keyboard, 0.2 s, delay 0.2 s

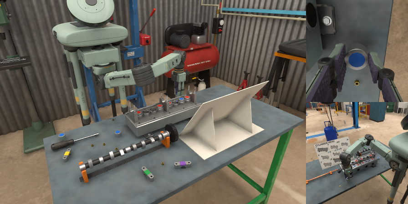R 149 584 1220, 0 100 0, -51 0 86, 33. Base. Camera 652, -1 47 88, 100 3 0

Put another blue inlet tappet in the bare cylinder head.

> a8 r26 s38 x4
